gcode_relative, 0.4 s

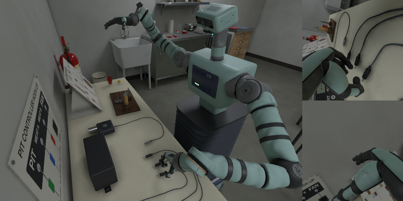R 463 -323 499, 68 65 -33, 70 -71 7, 81, tips 13 -10 103, 18 89 104, 3 90 105. L 486 229 35, 45 -7 -89, 17 99 0, 12, tips 14 -22 91, 14 -57 92, 5 -37 62. Base. Camera 697 530 625, -38 -74 -56, -89 46 0

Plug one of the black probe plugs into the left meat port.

T2 G91 G1 X0.3 Y-1.1 Z-19.8 A0.0 B0.0 C0.0 S12.2
